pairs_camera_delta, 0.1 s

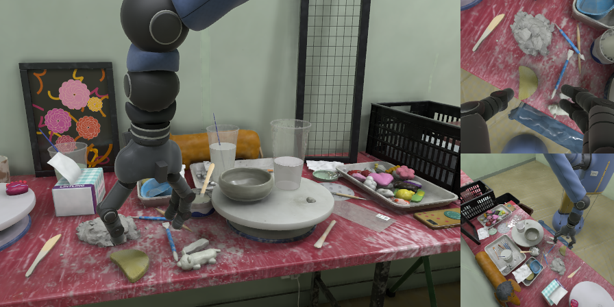R -151 128 636, -14 87 48, 79 -19 58, 87, tips 0 -56 177, 15 54 178, -15 54 178. Camera 409, 0 -95 -31

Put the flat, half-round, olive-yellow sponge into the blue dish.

position x=-18 y=+12 z=-4 rotation rx=-2.9 ry=-0.5 rz=-1.7 thumb thumb_x=+0 thumb_y=+0 thumb_z=+0 index index_x=+0 index_y=+1 index_z=+0 middle middle_x=+0 middle_y=+0 middle_z=+0
